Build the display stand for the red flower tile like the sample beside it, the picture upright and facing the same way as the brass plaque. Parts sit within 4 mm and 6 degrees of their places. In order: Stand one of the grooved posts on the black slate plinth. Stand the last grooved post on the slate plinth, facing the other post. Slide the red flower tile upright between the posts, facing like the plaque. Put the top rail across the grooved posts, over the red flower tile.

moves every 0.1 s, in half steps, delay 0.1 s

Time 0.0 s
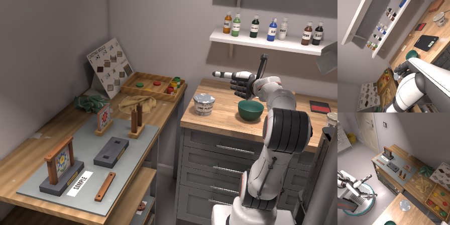C529 R573644591424514564564538567136t521485675i530648677m506649678r482650673l460647646e580609426

hold
B500496500
B500486500
B499472500
R498502506 B499458500
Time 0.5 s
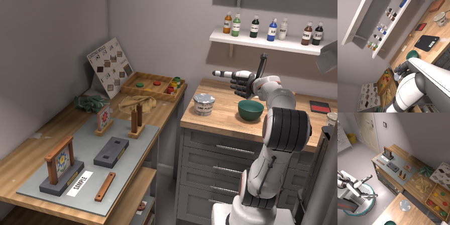C529 R573643594424514564564538567136t521484675i530648677m506649678r482650673l460647646e580609428

B498449500
B498442500
B498440500
B499440500
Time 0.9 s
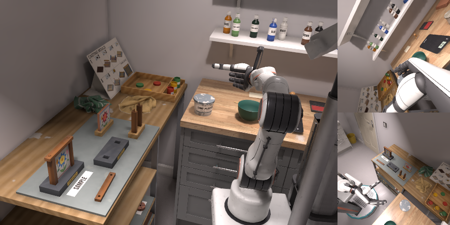C529 R575644617424514564564538567136t521484675i530648677m506649678r482650673l460647646e582609449

B499445500
B499453500
B499463500
B499475500
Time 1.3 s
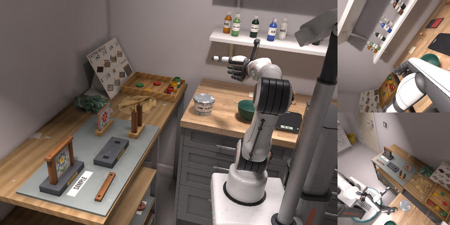C529 R577644641424514564563538567136t521484675i530648677m506649678r482650673l460647646e584609473

B499489500
hold
hold
hold
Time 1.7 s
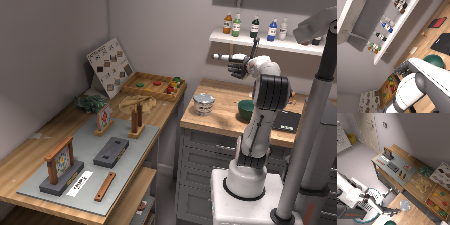C529 R578643644424514564563538567136t521484675i530648677m506649678r482650673l460647646e585609480

hold
hold
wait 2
Rm500499500
Ri498500500m500483501r500491501l500499501
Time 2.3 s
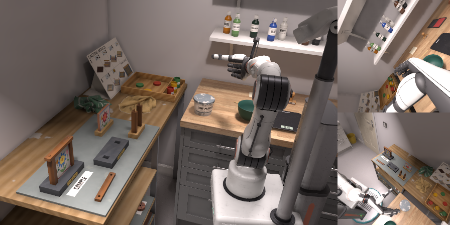C529 R578644645424514564563538567136t521484675i530648677m506649678r482650673l460647646e585609480

Ri495500500m501439481r500454496l502475509
Ri493500499m502420447r502415462l507432500
Ri494500499m503443438r503428433l510414462
Rm502479458r503464436l506445435
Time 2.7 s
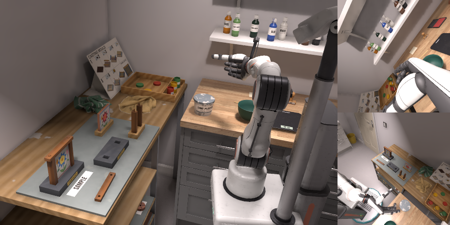C529 R578644645424514564563538567109t521484675i525648677m507583653r483592663l463611655e585609480

Rm501496483r501493469l501484448
Rm500499491r501499492l500500480
Rm500500494r500501493l501500492
R493500500500498500500t500504501i500488502l501500495
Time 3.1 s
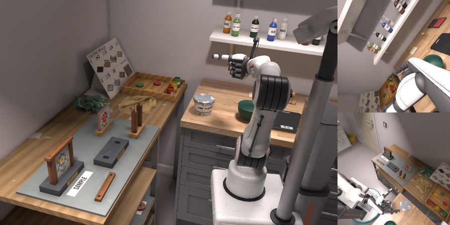C529 R578644645424514564564538567099t521484675i521648676m509562609r486556601l469555590e585609480

R480504501497494498500t500510501i500483502
R463508502495490497500t500512501i500483501
R442514501492484495500t500513500i500487500
R424520496488478492500t500512500i500487500
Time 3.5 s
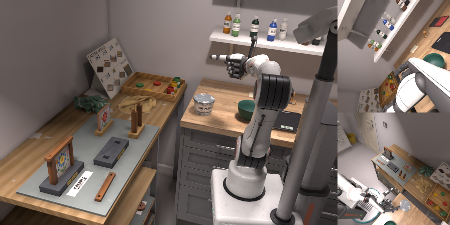C529 R574644645422516560561539569081t522494677i521631678m509562606r486557594l470555585e586608481

R413522494488474490500t500512500i500487500
R408526491487472487500t500512500i500487500
R407530485485472486500t500512500i500489500
R409534482484472485500t500511500i500495500
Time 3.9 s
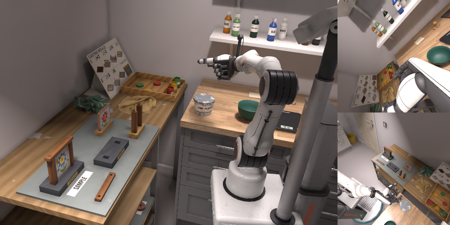C529 R555650643414527544551541575056t522510677i522614678m509562606r486557594l470555585e592606485

R411534479483472482500t500511500i500497500
R415538476484474480500t500504500i500493500m500500499r500500499l500500499
R417540473485476479500t500499500i500499500m500500499l501500500
R420540472486476477500t500503500m500500501
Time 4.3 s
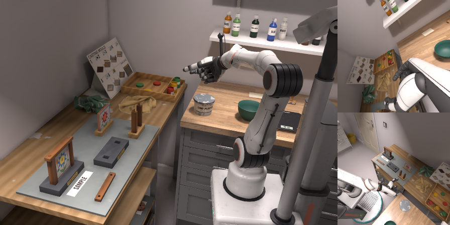C529 R536659637412542522542545579040t522523677i522606678m509562605r486557594l470555585e596603493

R423540472487476475500m500500501
R427542472489478474500
R430542472492482471500
R432540473496482469500
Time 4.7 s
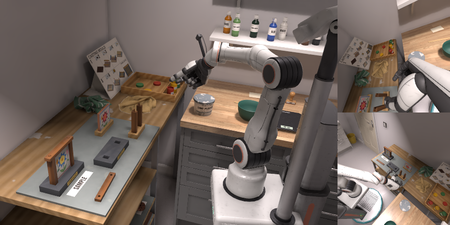C529 R519669630420559503537545581038t522525677i522607678m509562606r486557594l470555585e598601503

R433538476501484469500
R432536480503486469500
R431532482508488469500
R430528483514488471500
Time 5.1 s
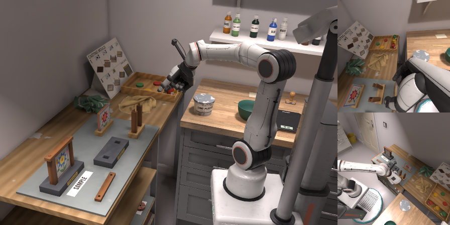C529 R505679625436577495537537585037t522526677i522607678m509562606r486557594l470555585e595600514

R428522487520488473500
R422518488522490476500
R416518486526490481500
R417524485528490487500
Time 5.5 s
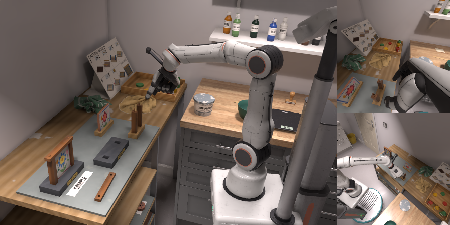C529 R490684622454589501536517592037t522526677i522607678m509562606r486557594l470555585e587600522

R424532482525488490500
R440538483519490496500
R468538487510494499500
R491530492
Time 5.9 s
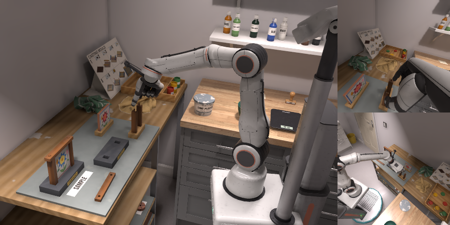C529 R474691619462591514530497595037t522526677i522607678m509562606r486557594l470555585e577602527

R502514497501498503500
hold
hold
hold
